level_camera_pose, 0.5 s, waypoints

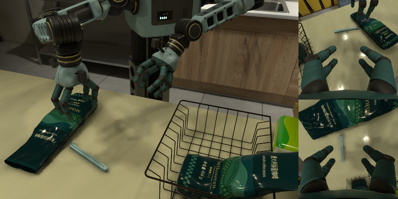R -203 405 611, 0 100 0, 62 0 78, 69, tips 19 -43 131, 19 43 131, -19 43 131, -19 -43 131. L -7 392 702, -59 67 -46, -61 0 79, 56, tips 19 36 131, 19 -36 131, -19 -36 131, -19 36 131. Camera 1452, 0 53 85, 100 0 0
R449601403500600500562500578069t500500500i500500500m500500500r500500500 L498598426441567454439500579056t500500500i500500500m500500500r500500500

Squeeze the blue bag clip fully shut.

done
